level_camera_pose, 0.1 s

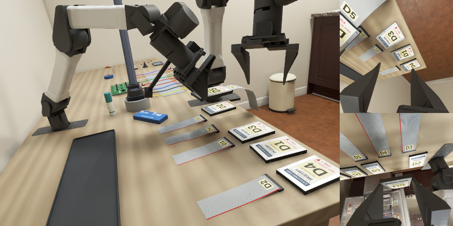R 50 211 612, 62 76 20, -31 0 95, 69. L 206 171 522, -15 95 -26, 88 1 -47, 75. Camera 1104, -6 39 92, 99 15 0
R513553403562576520469500595069 L552543381485595474588501453075

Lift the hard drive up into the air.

R503550401560577523465499594059 L546541386480594472583501444075
